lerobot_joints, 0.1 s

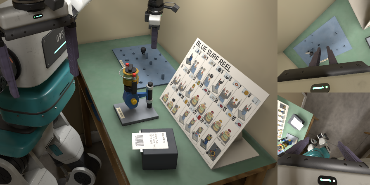R joints 164 61 -110 116 143 -115 100, 243 -278 405, 0 0 -100, -63 -78 0, 128. L joints 131 83 -125 110 87 -100 29, 370 483 157, -2 19 -98, 8 -98 -19, 27. Torso joints 318. Base. Camera 552 -786 757, -16 81 -56, 98 20 1
{"right_j1.pos": 164.0, "right_j2.pos": 61.1, "right_j3.pos": -110.0, "right_j4.pos": 115.5, "right_j5.pos": 142.8, "right_j6.pos": -115.2, "right_j7.pos": 99.7, "right_grip.pos": 100, "left_j1.pos": 130.6, "left_j2.pos": 83.2, "left_j3.pos": -124.7, "left_j4.pos": 110.2, "left_j5.pos": 86.9, "left_j6.pos": -99.7, "left_j7.pos": 29.3, "left_grip.pos": 21, "t1.pos": 318.4, "forward.pos": 0.0, "left.pos": 0.0, "turn_left.pos": 0.0}

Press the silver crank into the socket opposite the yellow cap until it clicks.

{"right_j1.pos": 164.0, "right_j2.pos": 61.1, "right_j3.pos": -110.0, "right_j4.pos": 115.6, "right_j5.pos": 142.8, "right_j6.pos": -115.2, "right_j7.pos": 99.7, "right_grip.pos": 100, "left_j1.pos": 130.4, "left_j2.pos": 89.6, "left_j3.pos": -122.4, "left_j4.pos": 106.8, "left_j5.pos": 84.6, "left_j6.pos": -101.0, "left_j7.pos": 39.8, "left_grip.pos": 21, "t1.pos": 318.4, "forward.pos": 0.0, "left.pos": 0.0, "turn_left.pos": 0.0}
